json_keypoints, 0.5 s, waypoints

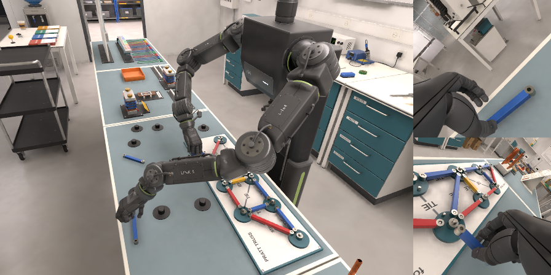R 333 -74 67, 0 -1 -100, -14 99 -1, 7, tips 13 33 105, 18 53 106, 3 52 106, -9 34 56, -18 33 50. L 634 149 43, 0 0 -100, -100 10 0, 30, tips 13 -18 104, 20 -61 106, 6 -61 105, -8 -34 56, -18 -33 50. Base. Camera 639 757 737, -33 -77 -55, -93 37 3
{"right": {"points": [332.4, -73.6, 186.7, 334.7, -87.5, 66.8, 331.1, -61.2, 66.6], "thumb": [12.8, 33.1, 104.9], "index": [18.3, 52.8, 106.2], "middle": [2.8, 51.6, 105.9], "ring": [-8.5, 33.9, 55.9], "little": [-18.0, 32.9, 50.5]}, "left": {"points": [633.7, 148.4, 162.7, 609.3, 151.1, 42.6, 658.7, 146.3, 42.7], "thumb": [13.2, -18.4, 104.2], "index": [19.5, -60.5, 105.7], "middle": [5.6, -60.7, 104.9], "ring": [-8.2, -33.6, 55.6], "little": [-18.0, -33.1, 50.4]}, "base": [0.0, 0.0, 0.000]}

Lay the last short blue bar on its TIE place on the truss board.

{"right": {"points": [228.0, -56.0, 179.4, 229.1, -66.3, 59.5, 226.5, -46.5, 59.4], "thumb": [13.5, 53.8, 96.1], "index": [17.4, 41.2, 102.4], "middle": [3.7, 43.9, 102.7], "ring": [-8.6, 34.2, 55.2], "little": [-17.7, 33.0, 50.6]}, "left": {"points": [634.5, 149.0, 162.6, 609.5, 151.7, 42.5, 660.1, 146.8, 42.6], "thumb": [13.1, -18.5, 104.2], "index": [19.6, -60.4, 105.7], "middle": [4.7, -60.5, 104.8], "ring": [-8.2, -33.7, 56.1], "little": [-17.8, -32.7, 50.1]}, "base": [0.1, -0.1, 0.000]}
